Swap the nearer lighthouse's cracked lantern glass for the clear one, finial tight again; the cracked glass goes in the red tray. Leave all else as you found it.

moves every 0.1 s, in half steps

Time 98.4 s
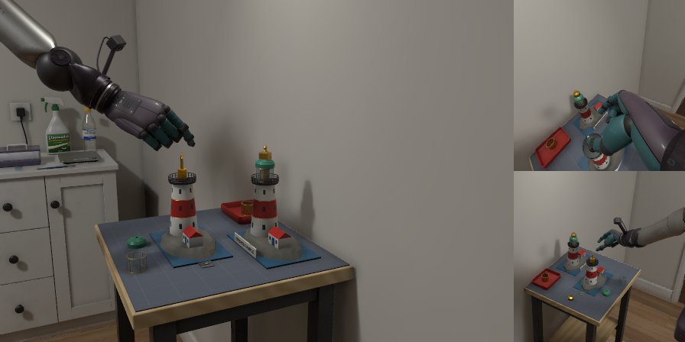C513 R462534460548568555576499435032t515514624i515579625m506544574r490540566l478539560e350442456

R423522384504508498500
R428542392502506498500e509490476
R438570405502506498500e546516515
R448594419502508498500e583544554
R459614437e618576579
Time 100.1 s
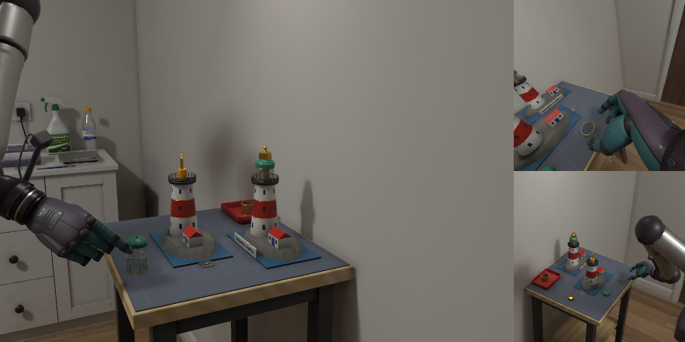C513 R442573428556564553569500427032t515514624i515579625m506544574r490540566l478539560e386472470

hold
hold
R500500498
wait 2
R508516508t500503500i500497500e504520514
R518532516t501508499i501492499m500500498r500500497l501500498e508534522
R525544523t500503500i500497500m500500501r500500499l500500499e513544526
R527544523t500499500i500501500m500500501r500500501e511544524
R522534522r500500502l500500501
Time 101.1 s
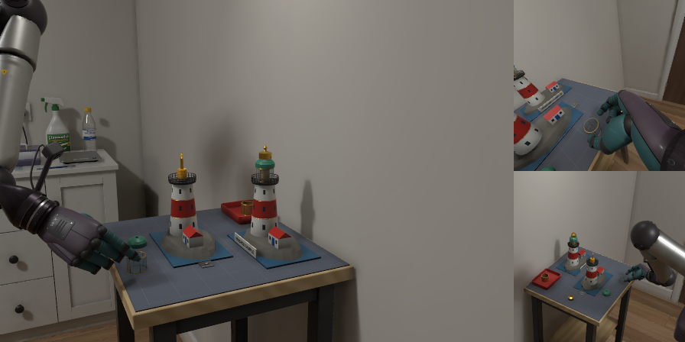C513 R445579431556564553569500427026t515518624i515576625m506543574r490540565l478539559e388478473

R518526518
hold
hold
hold
Rt500506500i500495500
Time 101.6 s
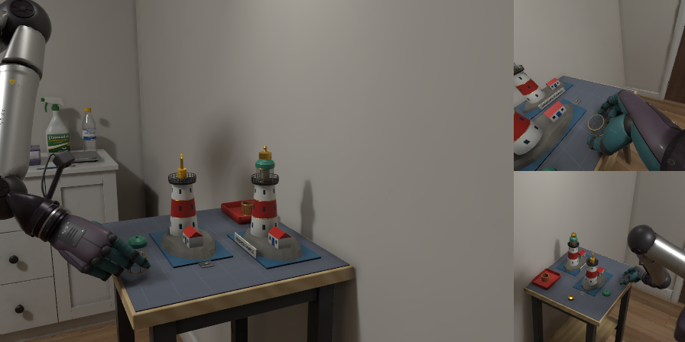C513 R447582434556564553569500427030t515516624i515577625m506544574r490540566l479539560e388481475

hold
Ri500495500
Rt500504500i500495500
Rt500503500i500495500
Rt500503500i500495500
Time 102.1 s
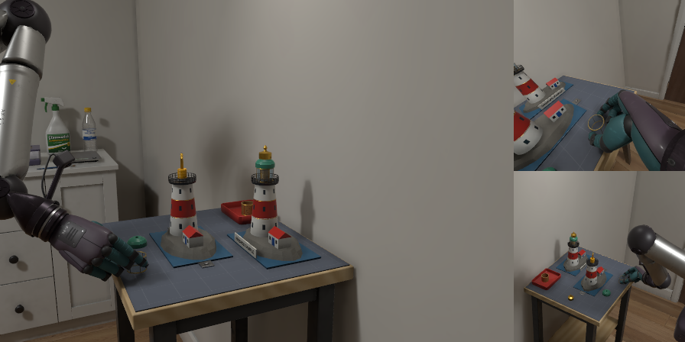C513 R448582434556564553569500427019t515523624i515570625m506544574r490540566l479539560e388481475

Rt500504500i500495500
Rt500502499i500497499
Rt500507498i501493498m500500497r500500497l500501498
Rl501500497
Rm500500497r500500497
Rt501507499m500500497r500500497l501501498
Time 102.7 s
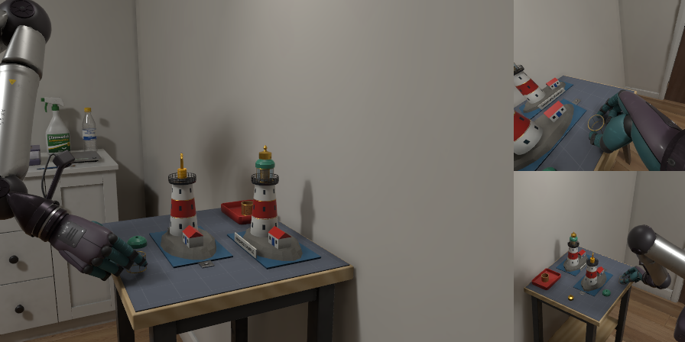C513 R448582434556564553569500427017t515524624i515568625m506544571r490540563l479539557e388481475

Rm500500497r500500497l500500498
Rm500500497l500500498
Rm500500497r500500497l500500498
hold
Rm500500497r500501498l500501498
R500488498
